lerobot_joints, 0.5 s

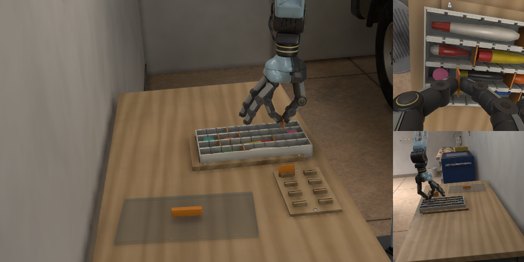R joints -20 73 -37 137 -52 -44 71, 426 -136 88, 9 -3 -100, 94 -32 9, 0, tips 0 -12 176, 30 106 170, 0 10 178, -30 105 171. Torso joints 814. Camera 1320 1208 723, -39 -84 -38, -89 45 -7
{"j1.pos": -20.0, "j2.pos": 72.8, "j3.pos": -37.4, "j4.pos": 136.7, "j5.pos": -51.7, "j6.pos": -44.2, "j7.pos": 71.3, "grip.pos": 0, "thumb_x.pos": 0.0, "thumb_y.pos": -11.9, "thumb_z.pos": 175.9, "index_x.pos": 30.3, "index_y.pos": 105.9, "index_z.pos": 170.4, "middle_x.pos": 0.0, "middle_y.pos": 9.7, "middle_z.pos": 178.4, "ring_x.pos": -30.3, "ring_y.pos": 105.5, "ring_z.pos": 170.7, "t1.pos": 813.6}

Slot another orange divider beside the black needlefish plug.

{"j1.pos": -18.2, "j2.pos": 73.1, "j3.pos": -36.8, "j4.pos": 136.2, "j5.pos": -50.8, "j6.pos": -43.7, "j7.pos": 73.2, "grip.pos": 0, "thumb_x.pos": 0.0, "thumb_y.pos": -8.0, "thumb_z.pos": 174.2, "index_x.pos": 30.3, "index_y.pos": 105.9, "index_z.pos": 170.3, "middle_x.pos": 0.0, "middle_y.pos": 3.2, "middle_z.pos": 175.1, "ring_x.pos": -30.3, "ring_y.pos": 105.9, "ring_z.pos": 170.4, "t1.pos": 813.5}
